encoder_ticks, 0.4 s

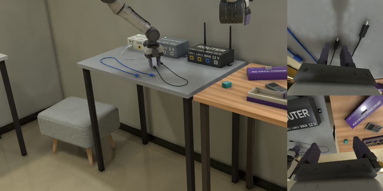R joints -12 6 -26 119 0 -105 27, 275 -116 268, 0 0 -100, 0 -100 0, 94. L joints -25 31 -35 83 12 -45 94, 96 291 26, 0 -1 -100, 84 -54 0, 32. Torso joints 701. Base. Camera -1382 -1096 741, 64 65 -40, 68 -73 -8
1906,2119,1750,3398,2047,856,2353,94,1765,2404,1647,2994,2184,1534,3117,32,701,0,0,2048

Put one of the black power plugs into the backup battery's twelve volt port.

1906,2118,1750,3398,2048,856,2353,94,1781,2389,1643,2952,2186,1556,3106,2,701,0,0,2048
